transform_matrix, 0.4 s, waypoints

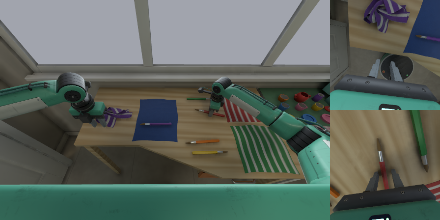R 613 -278 755, 0 -1 -100, 96 -27 0, 38. L 430 282 912, 0 0 -100, 0 -100 0, 30. Base. Head 0 52. Camera 130 0 1397, 61 0 -79, 0 -100 0
right matrix: 0.275 0.961 -0.001 0.613 0.961 -0.275 -0.009 -0.278 -0.009 0.002 -1.000 0.755; gripper: 0.038
left matrix: 1.000 0.002 -0.004 0.430 0.002 -1.000 -0.004 0.282 -0.004 0.004 -1.000 0.912; gripper: 0.030
base: 0.000 0.000 0.000
head: -0.002 0.907

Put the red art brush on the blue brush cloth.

right matrix: 0.272 0.962 -0.006 0.613 0.962 -0.272 -0.001 -0.278 -0.002 -0.005 -1.000 0.755; gripper: 0.034
left matrix: 1.000 0.000 -0.001 0.430 0.000 -1.000 0.001 0.282 -0.001 -0.001 -1.000 0.912
head: -0.005 0.907
